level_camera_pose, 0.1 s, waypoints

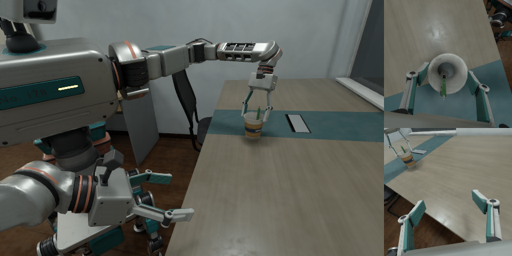R -65 341 322, 77 50 39, 45 0 -89, 112. L 246 366 772, -24 94 -26, -74 0 68, 88. Camera 485, -4 46 88, 100 8 0
R484585331577550539545500411112 L561592443476594474426500568088

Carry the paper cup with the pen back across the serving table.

R484585330577550540546500411112 L562594443476594475426500568084
